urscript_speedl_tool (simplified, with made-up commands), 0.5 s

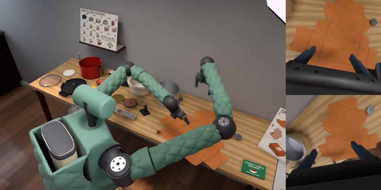R 392 993 1323, 0 100 0, 58 0 -81, 110. L 238 1138 1182, 42 88 23, 61 -9 -79, 110. Base. Camera 1289, -1 62 79, 100 2 0

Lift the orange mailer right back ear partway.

right: speedl(in_tool([-0.001, 0.000, -0.001, 0.00, 0.00, 0.00]), a=5)
right: rq_move(0)
left: speedl(in_tool([-0.019, 0.074, 0.006, 0.06, 0.21, 0.11]), a=5)
left: rq_move(0)
set_base([0.000, 0.000, 0.000])
